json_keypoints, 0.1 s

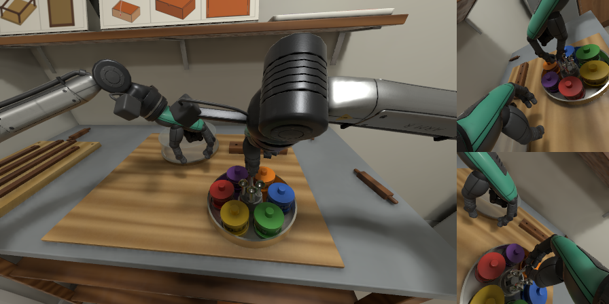R 501 -10 108, 7 2 -100, 100 0 7, 3, tips 15 37 124, 23 55 125, 6 55 125, -10 42 56, -22 42 51. L 554 134 97, 1 -1 -100, -50 87 -1, 45, tips 14 -17 124, 23 -76 125, 6 -76 125, -10 -40 66, -21 -39 59. Base. Camera 250 10 329, 81 10 -58, 10 -99 -4
{"right": {"points": [492.6, -11.7, 228.1, 490.1, -9.8, 107.6, 512.8, -9.8, 109.3], "thumb": [14.9, 37.3, 123.7], "index": [23.4, 55.3, 125.4], "middle": [6.2, 55.0, 124.8], "ring": [-10.4, 42.1, 56.4], "little": [-22.0, 41.9, 51.2]}, "left": {"points": [553.6, 135.0, 216.8, 538.2, 162.0, 96.5, 570.6, 106.2, 97.2], "thumb": [14.4, -16.6, 124.4], "index": [23.3, -76.2, 125.5], "middle": [5.9, -76.1, 125.2], "ring": [-10.0, -40.5, 65.8], "little": [-21.3, -38.7, 59.2]}, "base": [0.0, 0.0, 0.000]}

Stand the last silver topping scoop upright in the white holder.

{"right": {"points": [492.9, -11.6, 222.7, 491.8, -9.8, 102.3, 511.7, -9.8, 103.7], "thumb": [15.8, 47.7, 120.2], "index": [22.0, 49.2, 123.3], "middle": [5.5, 50.4, 122.9], "ring": [-10.6, 42.3, 56.1], "little": [-21.6, 41.9, 51.3]}, "left": {"points": [562.7, 138.0, 219.4, 546.0, 165.3, 99.3, 580.7, 111.0, 99.5], "thumb": [14.5, -16.7, 124.4], "middle": [5.9, -76.1, 125.1], "ring": [-10.0, -40.5, 65.4], "little": [-21.1, -38.6, 59.2]}, "base": [0.1, -0.1, 0.000]}
